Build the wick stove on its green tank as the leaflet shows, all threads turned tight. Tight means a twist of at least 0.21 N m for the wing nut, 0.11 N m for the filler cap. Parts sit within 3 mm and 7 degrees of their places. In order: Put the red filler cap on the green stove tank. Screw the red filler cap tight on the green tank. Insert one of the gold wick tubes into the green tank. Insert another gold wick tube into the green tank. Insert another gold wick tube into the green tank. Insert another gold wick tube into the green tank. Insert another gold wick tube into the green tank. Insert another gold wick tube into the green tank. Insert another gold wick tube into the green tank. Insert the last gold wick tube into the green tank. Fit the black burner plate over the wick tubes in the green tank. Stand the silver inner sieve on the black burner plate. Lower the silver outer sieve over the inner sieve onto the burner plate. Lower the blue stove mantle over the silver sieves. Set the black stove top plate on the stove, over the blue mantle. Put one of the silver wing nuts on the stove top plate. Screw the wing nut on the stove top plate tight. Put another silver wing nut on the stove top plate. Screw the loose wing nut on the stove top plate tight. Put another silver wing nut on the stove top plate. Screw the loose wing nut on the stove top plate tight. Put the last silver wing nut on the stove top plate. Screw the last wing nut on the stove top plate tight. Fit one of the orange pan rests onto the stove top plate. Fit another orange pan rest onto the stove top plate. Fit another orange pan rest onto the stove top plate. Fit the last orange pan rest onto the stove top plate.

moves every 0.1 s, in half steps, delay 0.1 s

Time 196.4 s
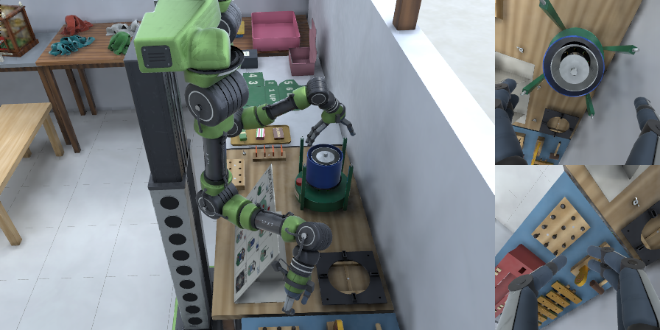C541 R524777417500600500559500581030t500476645i512523646m488522646e469736483 L570757580500600500596500527126t500591635i512410636m488410636e476737587

hold
hold
hold
hold
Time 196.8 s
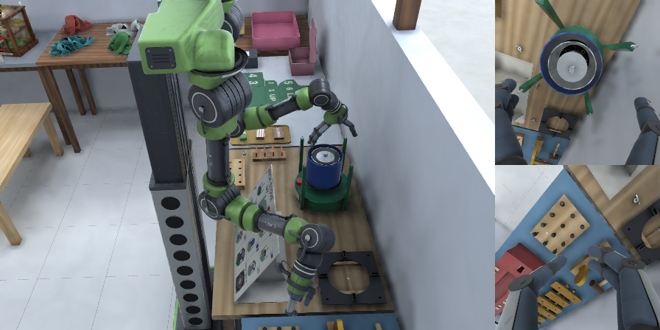C541 R525777416500600500559500581030t500476645i512523646m488522646e469736483 L571758580500600500596500527126t500591635i512410636m488410636e476737587

hold
hold
hold
Lt500499501i500501501m500502501
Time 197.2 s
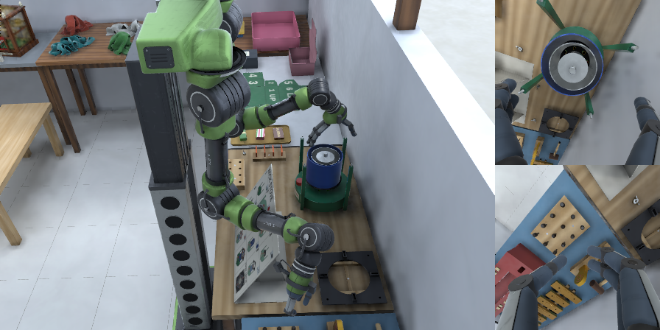C541 R525777416500600500559500581030t500476645i512523646m488522646e469736483 L571758580500600500596500527126t500591635i512410636m488410636e476737587

Lt500494505i500506504m500506505
Lt500489508i500512508m500512508
Lt500486509i500514509m500514509
Li500511507m500512507
